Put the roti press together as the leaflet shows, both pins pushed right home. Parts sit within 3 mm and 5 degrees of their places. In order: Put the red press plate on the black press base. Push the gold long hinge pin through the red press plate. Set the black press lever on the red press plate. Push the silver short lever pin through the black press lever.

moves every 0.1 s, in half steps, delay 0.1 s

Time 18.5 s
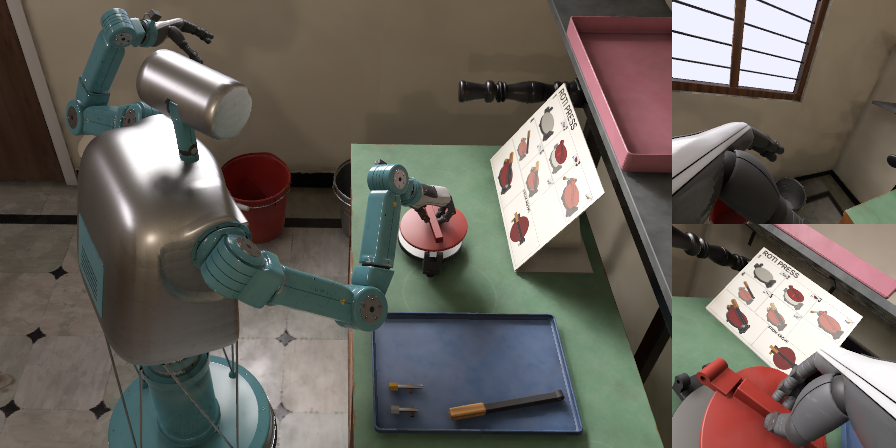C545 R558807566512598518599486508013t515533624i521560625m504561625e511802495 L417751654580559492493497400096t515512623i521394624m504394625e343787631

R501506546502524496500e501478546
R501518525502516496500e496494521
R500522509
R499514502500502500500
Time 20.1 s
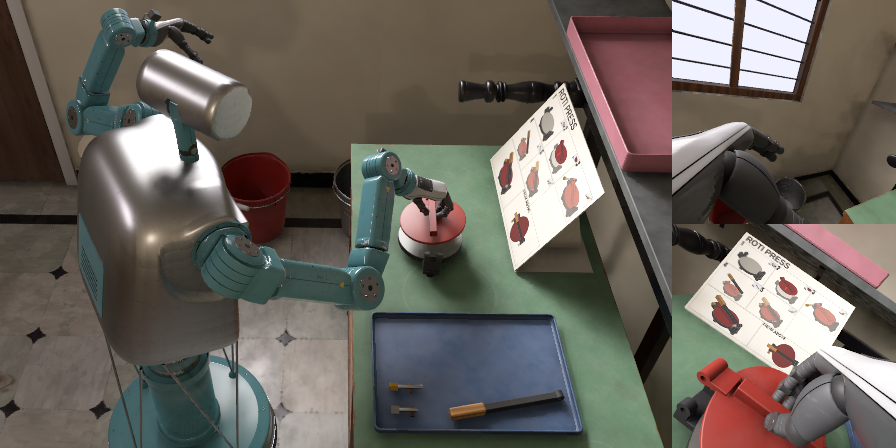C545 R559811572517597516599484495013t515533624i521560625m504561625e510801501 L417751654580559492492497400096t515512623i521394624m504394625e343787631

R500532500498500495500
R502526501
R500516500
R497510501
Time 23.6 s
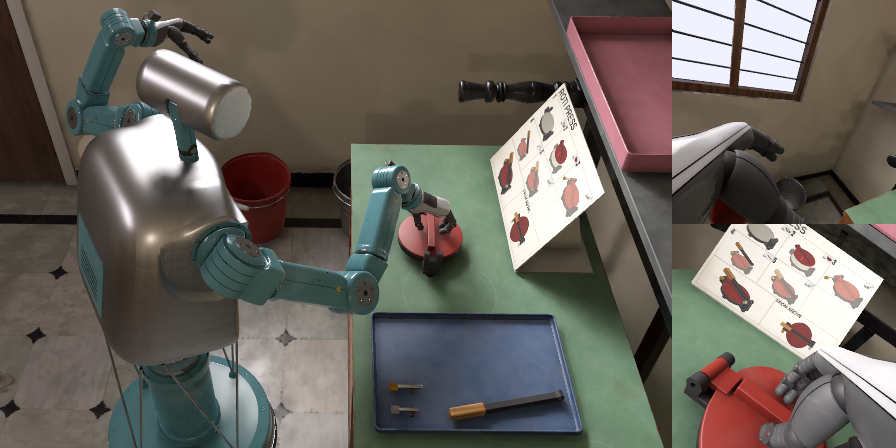C545 R559824572505599516600496494036t515521624i521572625m504572626e508803501 L417751654580559492492497400096t515512623i521394624m504394625e343787631

R500470500
R500456500
R500450500e521470504
R500450500e528462498
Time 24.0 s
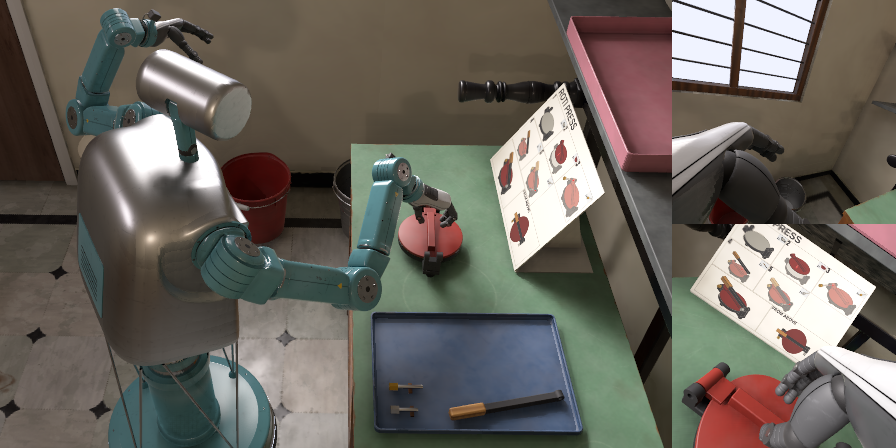C545 R559815572505599516600496494036t515521624i521572625m504572626e511799502 L417751654580559492492497400096t515512623i521394624m504394625e343787631

R500464500e521470497
R500482500
hold
hold
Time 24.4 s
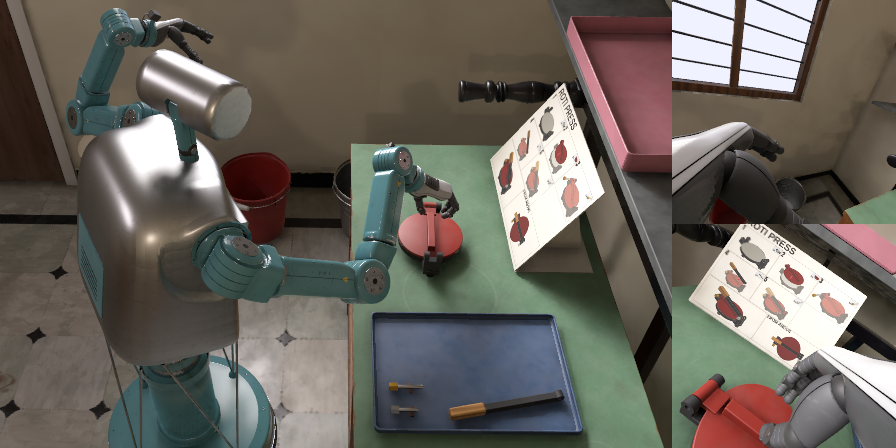C545 R559811572505599516600496494036t515521624i521572625m504572626e513796502 L417751654580559492492497400096t515512623i521394624m504394625e343787631

hold
hold
hold
R500502500
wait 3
Rt500499500i500502500m500499499
Rt500492502i499510502m500491495
Rt500480501i497522501m501475477
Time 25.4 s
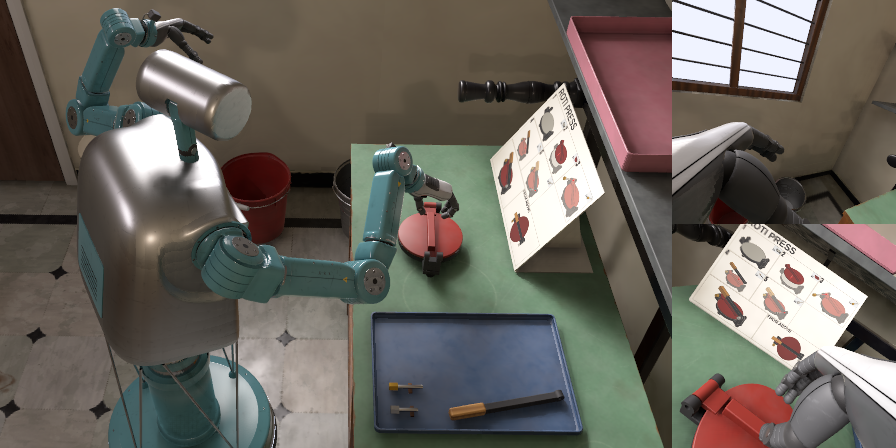C545 R559811572505599516600496494038t515519625i521575626m504570624e513796502 L417751654580559492492497400096t515512623i521394624m504394625e343787631

Rt500472500i495528499m501474462
Rt500474497i495523496m502482458
Ri497513497m501494474
Rm500500487
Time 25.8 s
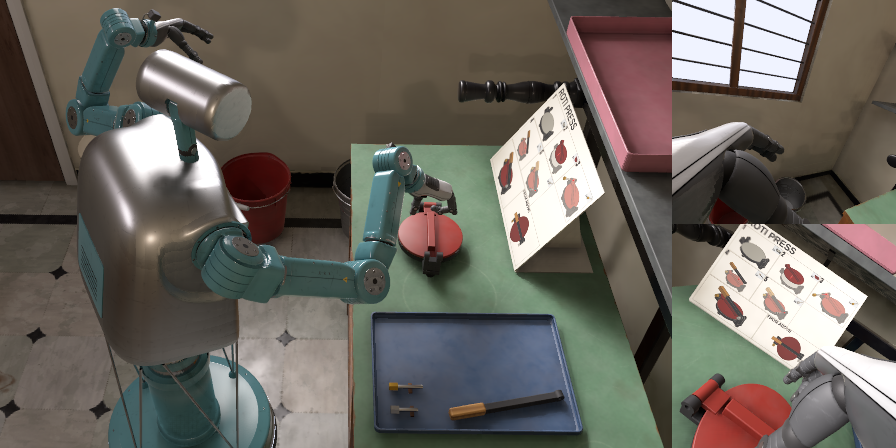C545 R559811572505599516600496494067t515492624i516602625m506544583e513796502 L417751654580559492492497400096t515512623i521394624m504394625e343787631

Rm500500495
Rm500500496
R497500487498494499500t500505501i500493501
R491502464495484497500t500511501i500488501
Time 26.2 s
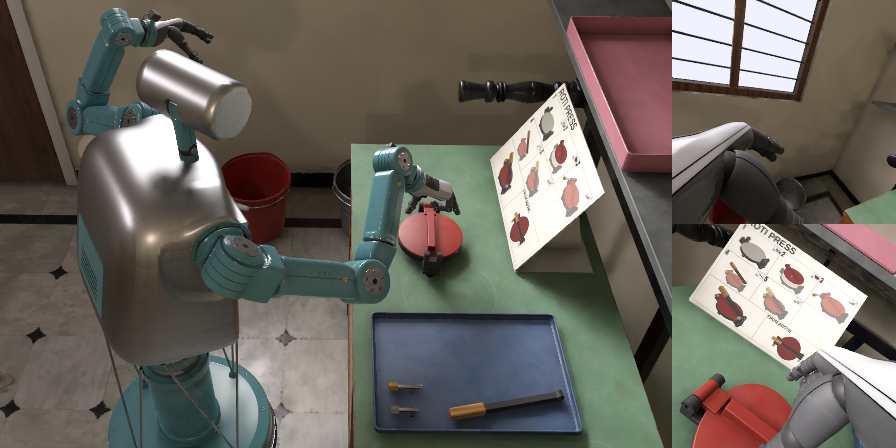C545 R559811571505599516600496496070t515488623i515603625m506544574e514796501 L417751654580559492492497400096t515512623i521394624m504394625e343787631

R485504441493476496500t500513501i500487501
R481506427492470494500t500512499
R479504422490466493500t500511494i500492491
R480504420489466495500t500513486i500490484
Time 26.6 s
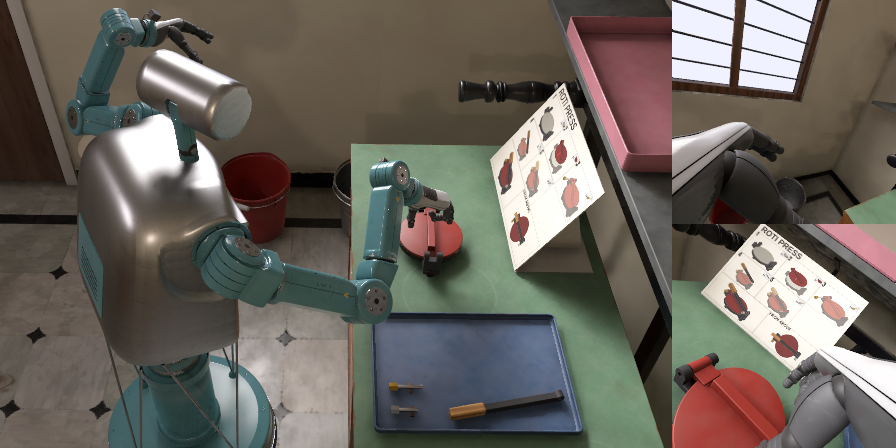C545 R555812557507599511598491517047t515504623i515588625m506544574e514801483 L417751654580559492492497400096t515512623i521394624m504394625e343787631

R480506420489466495500t501511484i501489483
R480506420489466495500t501509487i501491489e493494395
R478506419489466495500t501511494i501490496
R478506419489466495500t501510498i501490499
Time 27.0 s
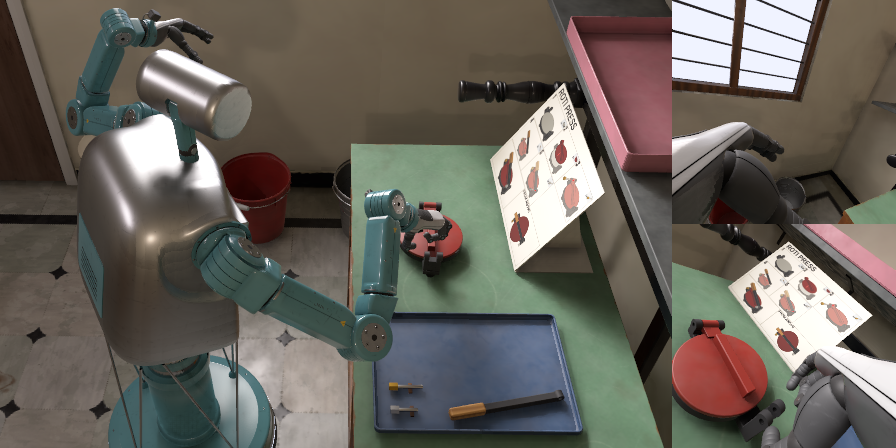C545 R552813541509599506591489539028t516516607i516576608m506544574e512800461 L417751654580559492492497400096t515512623i521394624m504394625e343787631

R480504420489466495500t501505500i501495500
R480504420490466493500t500501500i500496500
R478506419490466493500i500498500
R478506419489466495500
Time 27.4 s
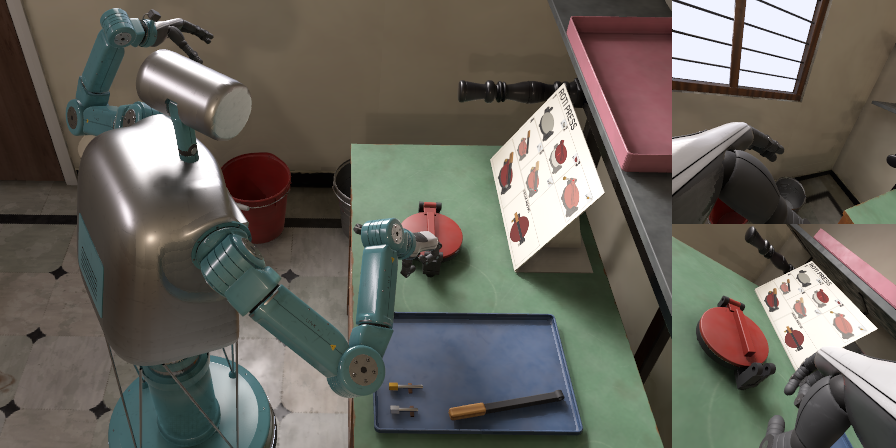C545 R547814524514599502578488562018t517523607i517568608m506544574e506793438 L417751654580559492492497400096t515512623i521394624m504394625e343787631

R480504420489466495500t500503500
R480504420490466493500t500502499i500497499
R479506422490468493500i500499500
R479504426489468495500t500501499i500498499e457300451
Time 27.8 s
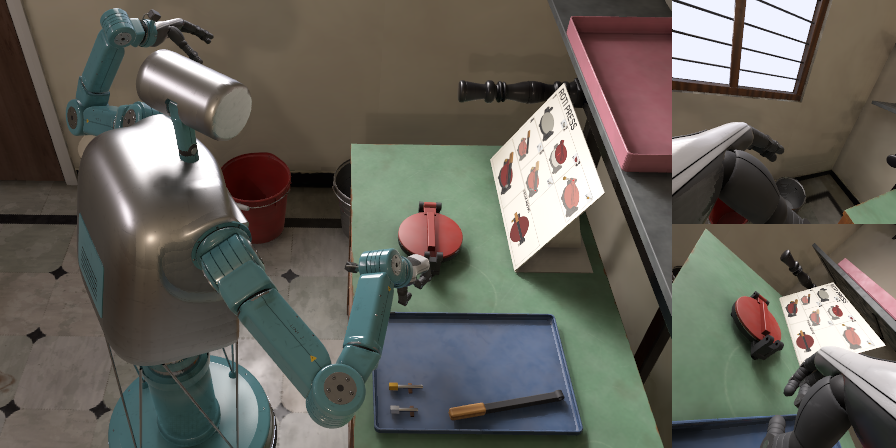C545 R543815506520598498559490580015t517525606i517566607m506543574e495767417 L417751654580559492492497400096t515512623i521394624m504394625e343787631

R480504429491468495500t501502500i500501500e463302488
R481504423491470495500e459328510
R479504418489468495500
R481504418490466493500
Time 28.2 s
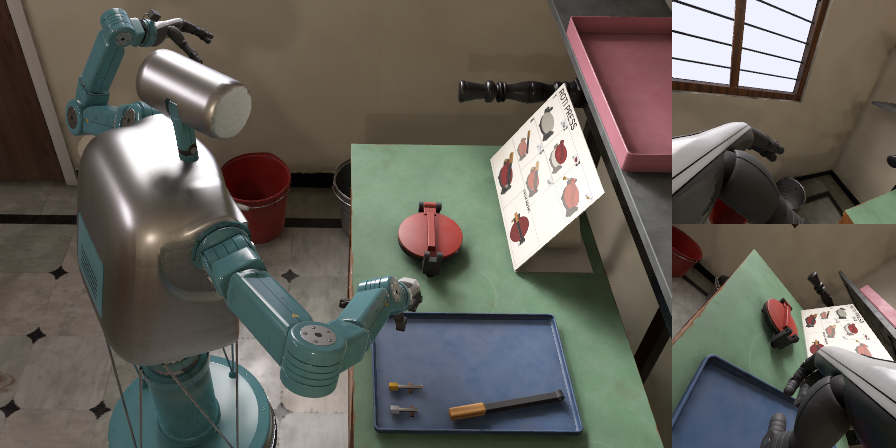C545 R538817488525597495535495594013t517527606i517567607m506543574e487729418 L417751654580559492492497400096t515512623i521394624m504394625e343787631

R483504419491466491500
R480508420490466493500
R478518424491468495500
R481542436493472496500
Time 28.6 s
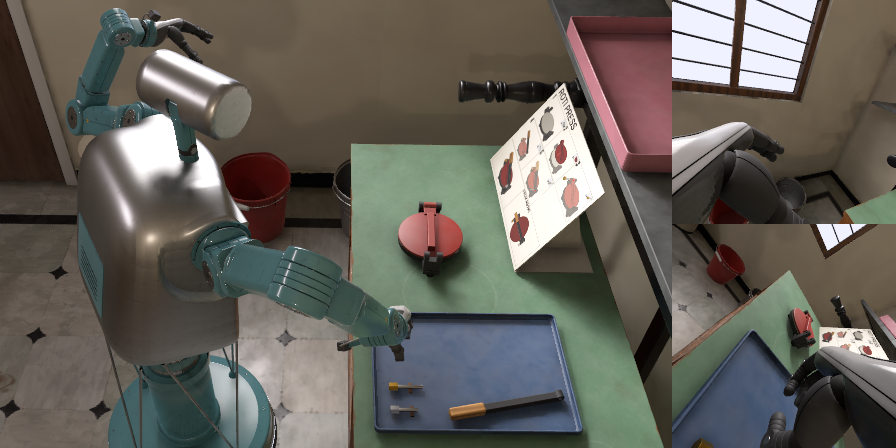C545 R534818473532595496513500599013t518527606i517567607m506543574e489710433 L417751654580559492493497400096t515512623i521394624m504394625e343787631

R486562452495480497500
R494566477496490498500
R498554495
R500530500
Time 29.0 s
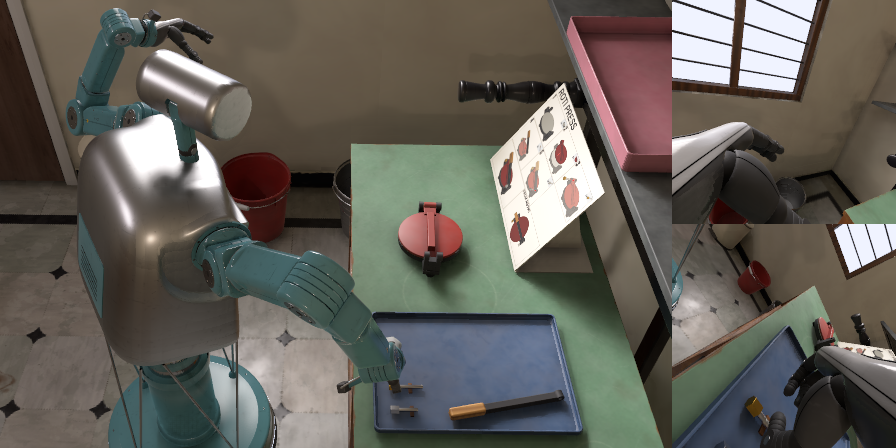C545 R532831465534594497501503600013t518527606i517567607m506543574e492720427 L417751654580559492492497400096t515512623i521394624m504394625e343787631

R500508500
hold
hold
R500514500
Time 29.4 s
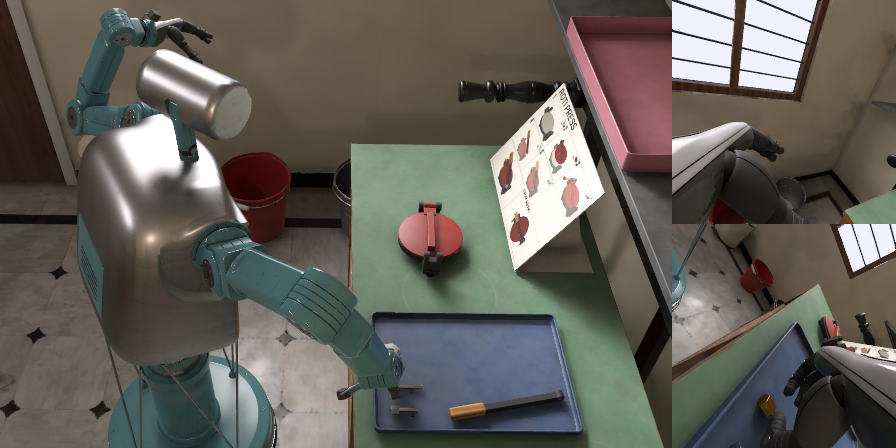C545 R532832464534594497501503600013t518527606i517567607m506543574e492721426 L417751654580559492492497400096t515512623i521394624m504394625e343787631

R501526503
R501528503
R499522502
R500512500
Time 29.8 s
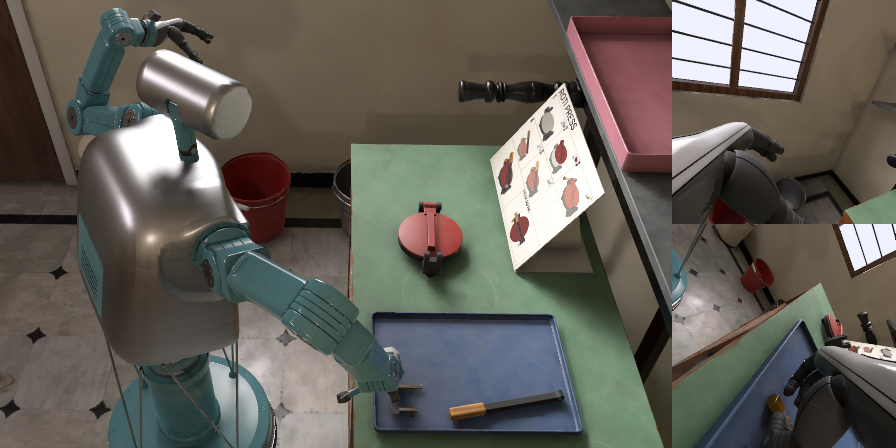C545 R532838465534594497501503600013t518527606i517567607m506543574e493727423 L417751654580559492492497400096t515512623i521394624m504394625e343787631

hold
R500500500
hold
Rt500502500i500498500
Rt500505500i500495500
hold
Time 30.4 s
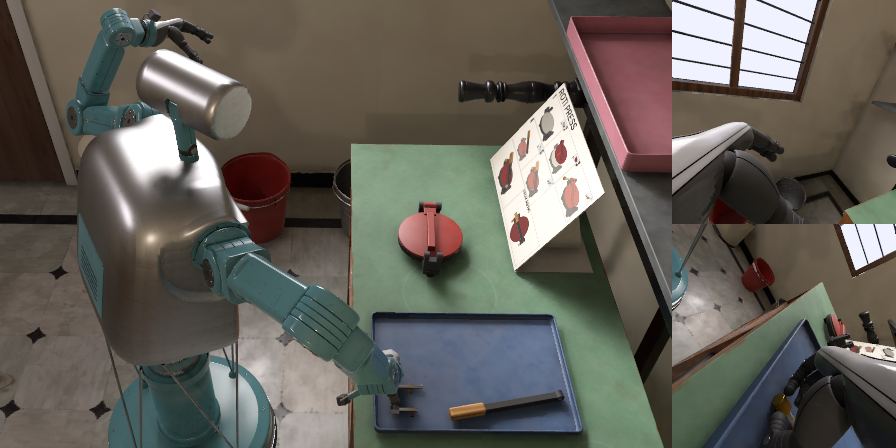C545 R532838465534594497501503600012t518528606i517566607m506543574e493727423 L417751654580559492492497400096t515512623i521394624m504394625e343787631

Ri501495500
Rt500502500i501495500
Ri501495500
Rt500497500i499500500
